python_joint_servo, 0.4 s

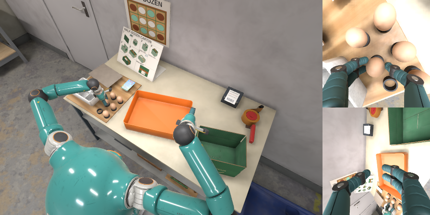R joints 62 116 11 125 106 -80 -133, 426 -293 408, 72 8 -69, -69 -8 -72, 26, tips 0 -22 146, 12 21 147, -12 21 147. L joints 82 88 -61 110 -95 75 -88, 507 350 52, 17 2 -99, -66 -74 -13, 37, tips 0 27 145, 12 -26 146, -12 -28 147. Torso joints 405. Base. Camera -12 -364 1117, 50 25 -83, 44 -90 -1
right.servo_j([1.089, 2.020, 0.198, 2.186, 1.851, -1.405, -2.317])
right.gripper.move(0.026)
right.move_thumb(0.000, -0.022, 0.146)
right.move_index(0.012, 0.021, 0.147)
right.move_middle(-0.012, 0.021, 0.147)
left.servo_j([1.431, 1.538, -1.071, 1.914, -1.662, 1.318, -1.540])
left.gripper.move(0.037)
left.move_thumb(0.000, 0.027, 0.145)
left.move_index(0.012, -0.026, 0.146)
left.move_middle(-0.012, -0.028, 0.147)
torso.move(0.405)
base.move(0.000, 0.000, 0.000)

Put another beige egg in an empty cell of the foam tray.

right.servo_j([1.092, 2.017, 0.197, 2.187, 1.850, -1.408, -2.316])
right.gripper.move(0.025)
left.servo_j([1.448, 1.546, -1.059, 1.916, -1.643, 1.340, -1.545])
left.gripper.move(0.021)
left.move_thumb(0.000, 0.020, 0.144)
left.move_index(0.012, -0.021, 0.146)
left.move_middle(-0.012, -0.023, 0.146)
